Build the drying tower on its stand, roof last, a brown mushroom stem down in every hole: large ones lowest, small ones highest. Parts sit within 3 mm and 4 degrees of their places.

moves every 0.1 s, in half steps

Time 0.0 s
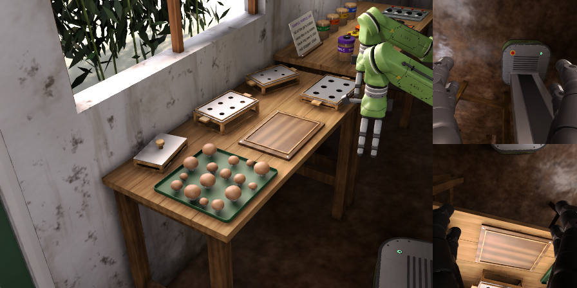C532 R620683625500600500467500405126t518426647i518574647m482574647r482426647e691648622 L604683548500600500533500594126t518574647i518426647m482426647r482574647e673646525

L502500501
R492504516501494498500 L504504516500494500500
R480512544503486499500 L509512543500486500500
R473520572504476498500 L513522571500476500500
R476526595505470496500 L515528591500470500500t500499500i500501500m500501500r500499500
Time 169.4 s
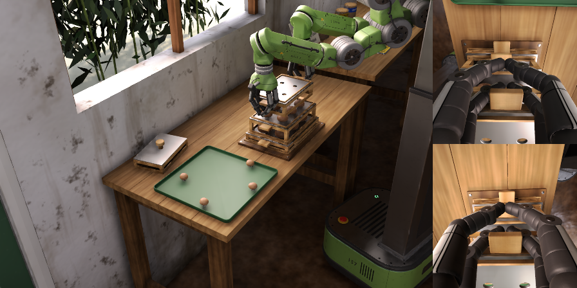C532 R572692672500600501580500441000t518494646i518507646m482509646r482492646e646644689 L532692617500600501419500559000t518506646i518493646m482493646r482511646e605649634

R505522484 L507522481
R504512493 L504512493
Li500503498
R503498502
hold
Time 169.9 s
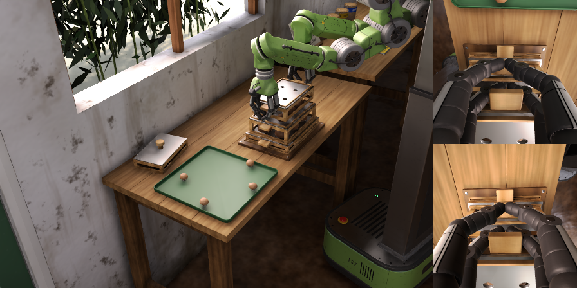C532 R572696670500600500581500442000t518494646i518507646m482509646r482492646e646646688 L532696614500600500419500559000t518506646i518493646m482493646r482511646e605650634

R503500502 L504500500500498500500
R502504501 L504504500502498501500
R502508501501498498500 L504510500
R503508502500498496500 L504516500500498496500
R504508500500500496500 L504516500500498493500
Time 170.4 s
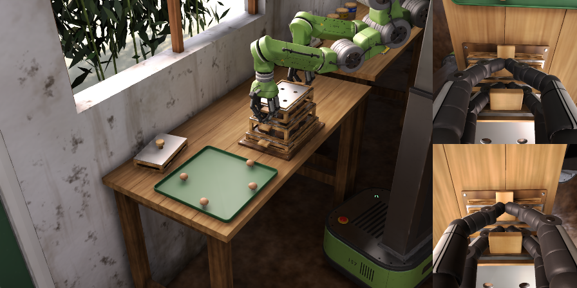C532 R572698670502600501582498442000t518494646i518507646m482509646r482492646e646646688 L533699614502600501418501558000t518506646i518493646m482493646r482511646e605652634

R503506499500500496500 L503514499
R501504498 L501508498
R500502500 L500502500i500504499
R500502500500500504500 L500500500
R503508499500500507500 L503500499500500504500
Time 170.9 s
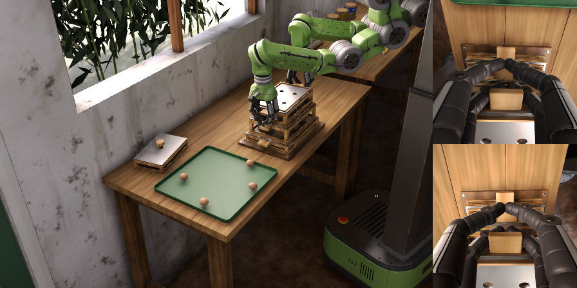C532 R572699670502600501582498442000t518494646i518507646m482509646r482492646e645646688 L532701614503600501418502558000t518506646i518493646m482493646r482511646e604652634

R505512499500500507500t500499500i500499499m500497499r500502499 L505502499500500507500t500501499i500501499m500501499r500499499
R507510500t500488501i500511500m500509500r500491500 L507502500t500513501i500489501m500489501r500509500
R504504500t500477501i500523501m500521501r500478501 Lt500525501i500476501m500476501r500520501
R503500499499500502500t500474500i500527500m500525500r500475500 Lt500527501i500472501m500473501r500523501
Ri500520500m500519500 L502500501
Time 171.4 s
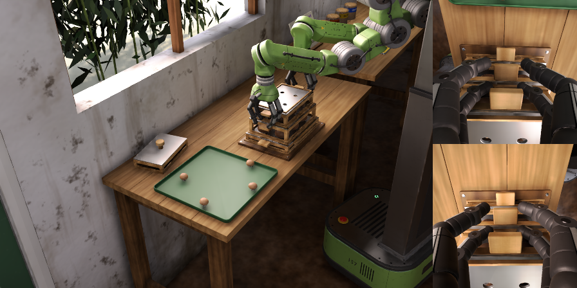C532 R572701670500600501582501442042t518470647i518529647m482529647r482472647e647649688 L533701614500600501418500558045t518531647i518470647m482471647r482529647e606654634

Lt500508499i500490499
Rt500497500i500504500
hold
Rr500499500
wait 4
R511486525 L502468501
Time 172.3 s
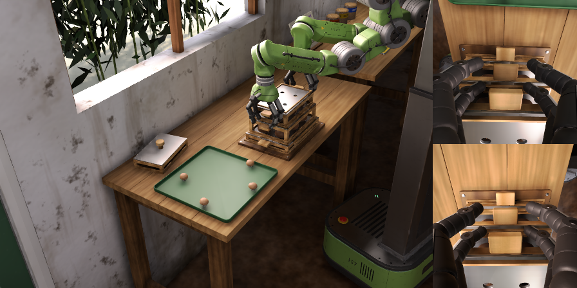C532 R572701670500600501582501442054t518465647i518535646m482535647r482465646e647649688 L533702614500600501418500558055t518536646i518464647m482465647r482535647e606654634

R519474551 L501436503
R526470576 L499408509499500502500
R532476591 L495404520t500497500i500503500m500503500r500497500e479456499
R534482599e527506540 L478428552499502502500t500498500r500496500e471474506
R533484601 L461466581t500495500i500507499m500508499r500492499
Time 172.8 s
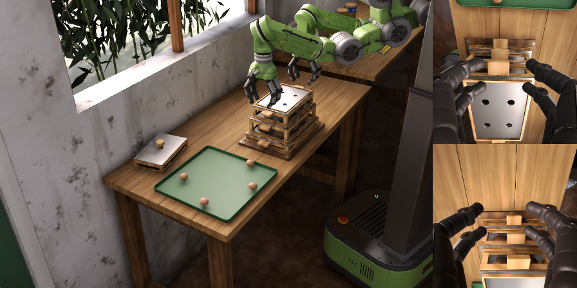C532 R578695690499600500582501442054t518465647i518535646m482535647r482465646e654650697 L530682620499600500419499558052t518534646i518466647m482466647r482533647e602645635

R533488601 L456494600500502500500t500499500i500501500m500501500r500499500
R532484603 L456498604499502502500t500496499i500506499m500506499r500494499
R534484602 L464502607498502503500t500499500i500499500m500499500r500502500
R534484602e512496519 L472500609498502503500m500499500e473496533
R535484600e505502519 L480500611499504502500t500501501i500498501e477488535
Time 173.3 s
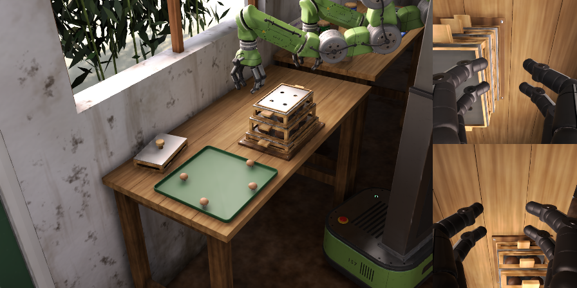C532 R586692717499600500582501442054t518465647i518535646m482535647r482465646e661650707 L519682647498600498420500560045t518531646i518470646m482470646r482530646e593645642

R534484602e503504518 L486500613501504503500e479488539
R534484602 L495502614500502504500
R533484601 L505502613
R533484601 L518502611499502502500
R534484599 L529500608499504502500
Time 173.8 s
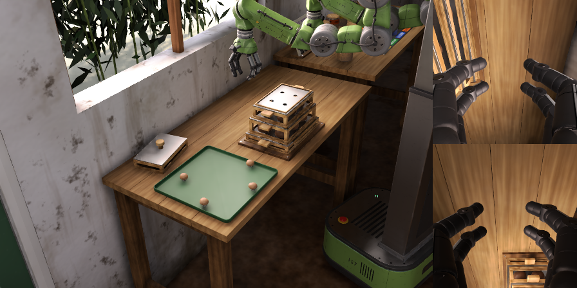C532 R595688744499600500582500442054t518465647i518535646m482535647r482465646e664649716 L518682677497600496421500561047t518531647i518468647m482469646r482531646e589643653

R534484595 L543500603
R531486588e501492522 L557500599501502503500e523498532
R525488571 L569502591499502502500
R519490551 L579502582499502502500
R512494526 L587500573499502502500
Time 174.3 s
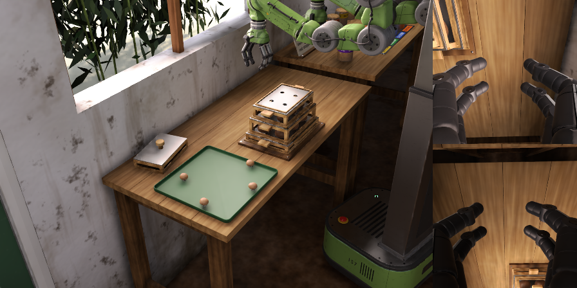C532 R601685764500600500582500442054t518465647i518535646m482535647r482465646e664645725 L533683702495600494423500563047t518531647i518468647m482469646r482531646e595644661

R505498508 L593500567499502502500
Re501472498 L598502559499502502500e543494507
R502498497500500500500 L602502552
Re501472498 L606502545498504499500
Re501472498 L606500540498504499500
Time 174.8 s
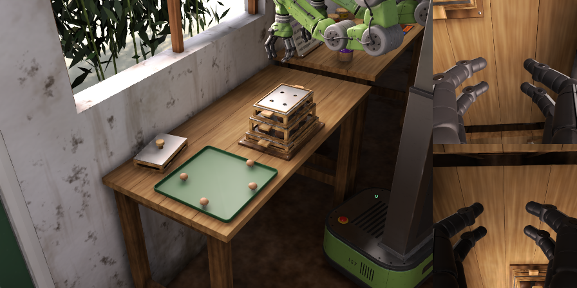C532 R602685765500600500582500442054t518465647i518535646m482535647r482465646e664645725 L556684716493599493423499564047t518531647i518468647m482469646r482531646e607644662

Re502476501 L605502535497502501500
Re502480501 L599502529
Re502480501 L579502520498502499500
Re502480501 L557500513
Re502480501 L531500507
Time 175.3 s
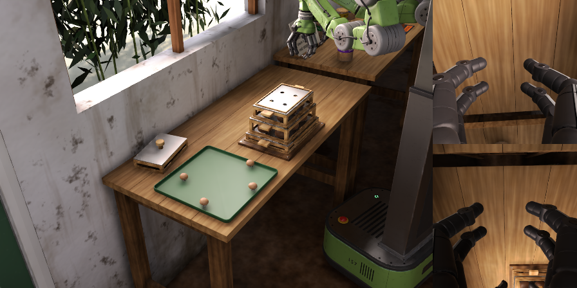C532 R602685766500600500582500442054t518465647i518535646m482535647r482465646e664644725 L580684724491599491425500566047t518531647i518468647m482469646r482531646e615644662

Re502480501 L512500500
Re502480501
Re502480501 L501498498
Re502480501
Re502480501
Re500480500
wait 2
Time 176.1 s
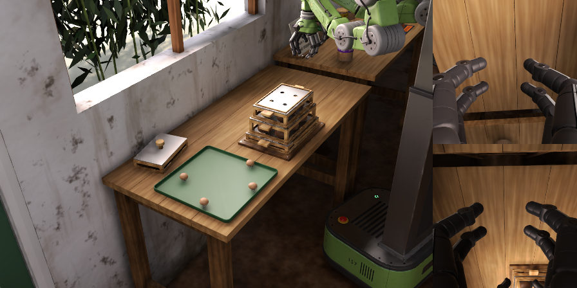C532 R602685766500600500582500442054t518465647i518535646m482535647r482465646e664644725 L583684725492599491425500566047t518531647i518468647m482469646r482531646e615644662

R499498497 B499501500
B497506501
B494514502
R501498494 B491522503
B488530505
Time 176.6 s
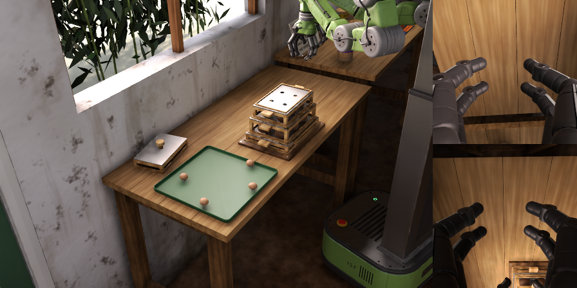C532 R598685759499600500582500443054t518465647i518535646m482535647r482465646e661644720 L579684719492599491425500566047t518531647i518468647m482469646r482531646e613644656

Re499484502 B485536506
Re501480503 B482543507
Re499484502 B479548508
B477553508
Re498490503 B476557509
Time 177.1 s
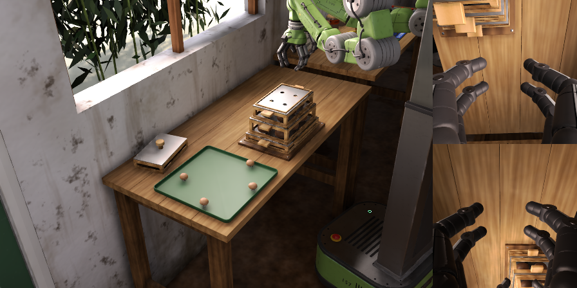C532 R583685733500600500584500445054t518465647i518535646m482535647r482465646e648643697 L565684692492599491423500564047t518531647i518468647m482469646r482531646e601644633

B474561510
B473564511
B471566510
Re497488501 B471568510
B471568511
